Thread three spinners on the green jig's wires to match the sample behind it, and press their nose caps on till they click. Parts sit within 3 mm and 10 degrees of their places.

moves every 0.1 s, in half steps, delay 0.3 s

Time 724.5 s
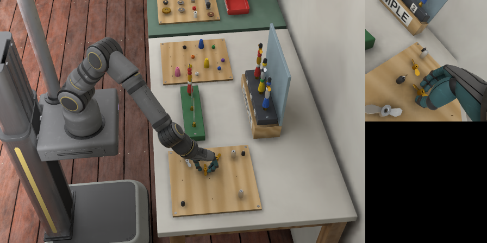C548 R512816486500600500600500499019t513523604i520556605m506553605e437727528

Rt500504500i500497500m500495500
Ri500496501m500495500
Rt500504500
Rt500502500i500495500
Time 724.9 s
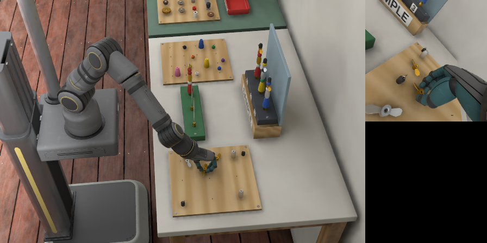C548 R512816486500600500600500499009t513527604i520552605m506546605e437727528

Ri499498499m499498499
R500492500t500502499
R500476500
R500450511t501504499i500498499m500498499
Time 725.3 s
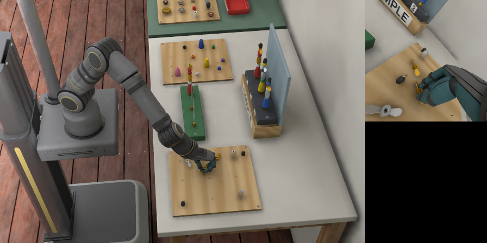C548 R512816486500600500600500499005t513529605i520549606m506542606e437727528

R498422531
R494402552500498500500
R492392568
R490392577500496500500
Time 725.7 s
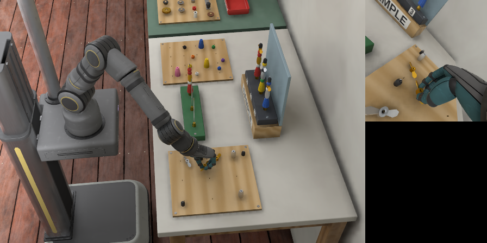C548 R512811487500600500600500499004t513529604i520549605m505541605e436726529

R490394582
R490398585
R491404592501496501500
R490414599
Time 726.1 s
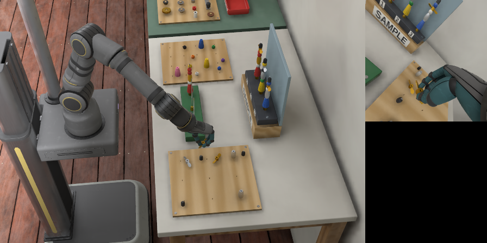C548 R511796497500600500600500500004t513529605i520549605m505541605e425720536

R487424608
R486438615500498500500
R485450622
R485464627500496500500
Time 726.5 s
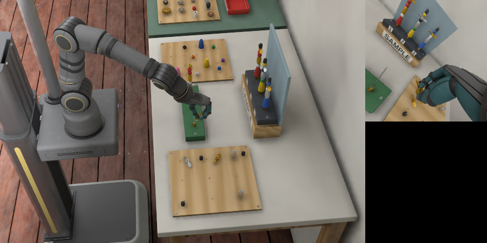C548 R509779512500600500600500503004t513529605i520549605m505541605e413716539

R485476630
R486486632
R486494632501498501500
R486502632501496501500
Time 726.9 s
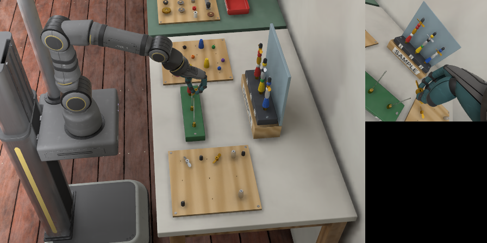C548 R506770532500600499600500504004t513529605i520549605m505541605e403716540

R485510630
R486512615
R488512589501498499500
R495508557
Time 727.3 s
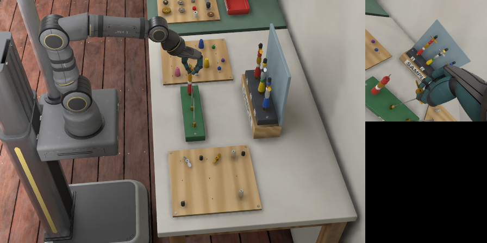C548 R503768557500600499600500506004t513529605i520549605m505541605e400716542

R498506528
hold
R501500501
hold
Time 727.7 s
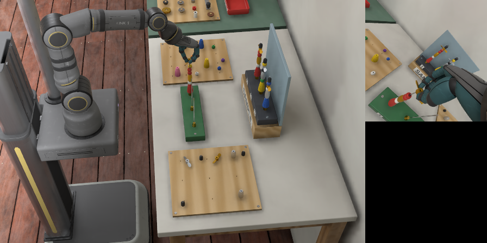C548 R501770572500600500600500507004t513529605i520549605m505541605e401716543

hold
R503500497501492501500
R503500497500484500500
R503500497500476500500
R501500499500476500500
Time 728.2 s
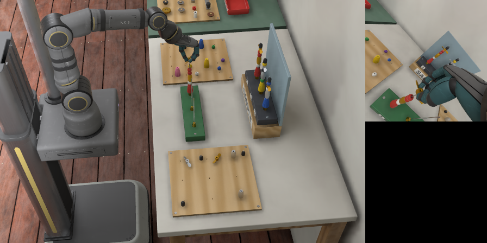C548 R501771573500600500600500507004t513529605i520549605m505541605e401716543

R501500496500476500500
R503502497500474500500
R503502497500466500500
R503502497500458500500
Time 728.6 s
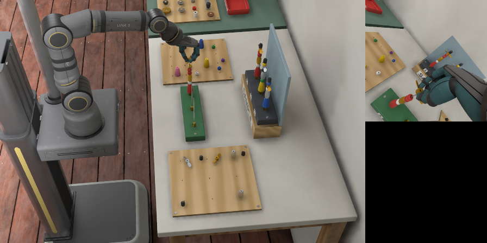C548 R501771573500600500598500520004t513529605i520549605m505541605e401715543

R503500497501454501500
R503502497501452501500
R503502497500450500500
R503504497500452500500
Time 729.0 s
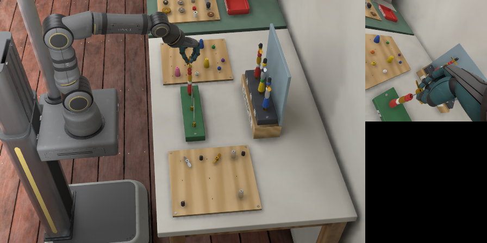C548 R501771572500600500593500536004t513529605i520549605m505541605e402715542

R503510497500464500500
R501518499500478500500
R501530499
R501536499
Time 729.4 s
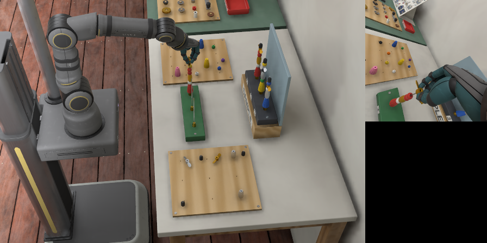C548 R502771572500600500578500563004t513529605i520549605m505541605e406716542

R501528499
hold
hold
hold
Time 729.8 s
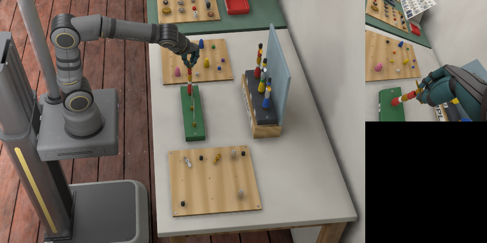C548 R502776572500600500574500568004t513529605i520549605m505541605e408716543

hold
R501502499500494500500t500502500i500499500m500499500
R501502499500488500500t501500500i500499500m500499500
R501504499t500499500i500501500m500501500
Rt500498500i500502500m500502500
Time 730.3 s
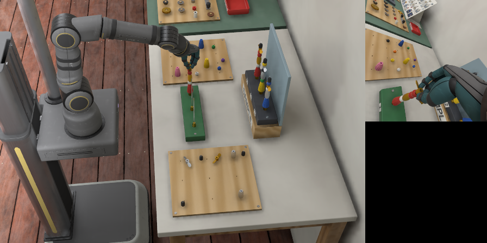C548 R502777572500600500574500568004t513529605i520549605m505541605e408716543

R501500499t500498500i500503500m500503500
R500494497t500497500i500503500m500504500
R504480493t500492500i500508500m500513500
R510466484t500489500i500512500m500515500
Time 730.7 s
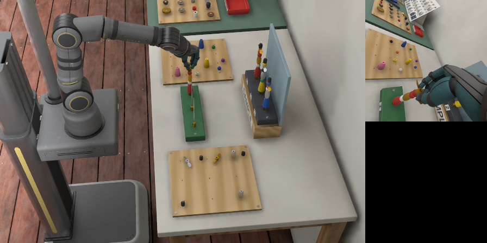C548 R502778572500600500570500571007t513527605i520551605m505542605e409716543

R525458460500510500500t500492500i500509500m500515500
R540458436500520500500i500504500
R553468414500532500500
R557482405500540500500
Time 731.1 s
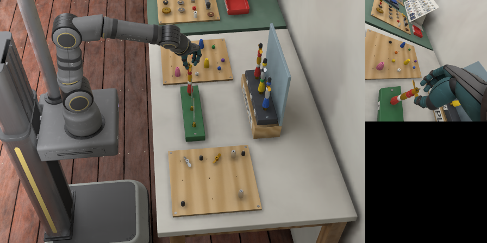C548 R502775570500600500570500571026t513519605i521560606m505555605e409716543

R560502402500544500500
R560516402500546500500
R558530403500546500500
R555540406500548500500
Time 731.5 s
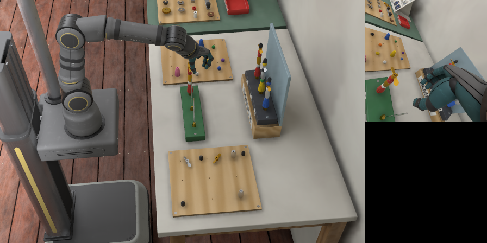C548 R511770557500600500582500557033t513516605i521562605m505561605e413716543

R554548410499548499500
R553554412499548499500
R553558414499546499500
R551562416499546499500
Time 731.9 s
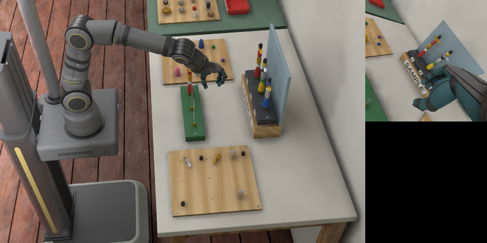C548 R520774543499600500593500536033t513516605i520562605m505561605e420718543

R550564417500546500500
R548566419500548500500
R547568420499548499500
R546570422499548499500
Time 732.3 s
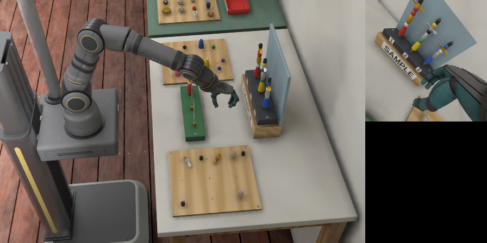C548 R530785526500600500600500506033t513516605i520562605m505561605e429721543

R547572423499546499500
R546570424499544499500
R539560437499538499500
R529546453499528499500
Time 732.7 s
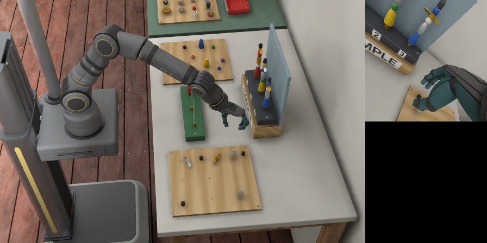C548 R538796513499600500598501478033t513516605i520562605m505561605e440727544

R515526473499518499500
R507512487
hold
R500500500500500500500
